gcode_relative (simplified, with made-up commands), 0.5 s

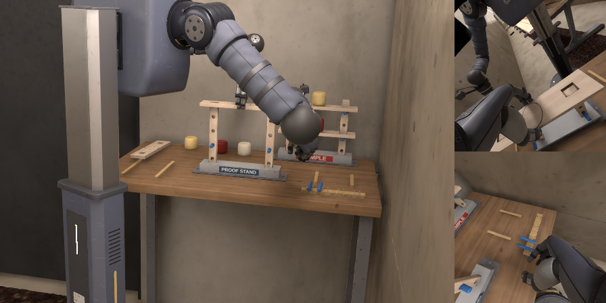R 471 -262 132, 26 59 -76, 40 -79 -47, 10, tips 15 29 124, 15 65 125, 7 43 74, -10 40 66, -22 39 59. L 522 -12 252, -1 -1 -100, 90 45 -1, 52, tips 15 -14 124, 23 -81 125, 6 -81 125, -10 -43 56, -22 -42 51. Base. Camera -997 -1102 585, 77 58 -26, 61 -79 3

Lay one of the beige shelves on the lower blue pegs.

T2 G91 G1 X-0.2 Y0.2 Z-18.5 A0.0 B0.0 C0.0 S37.5
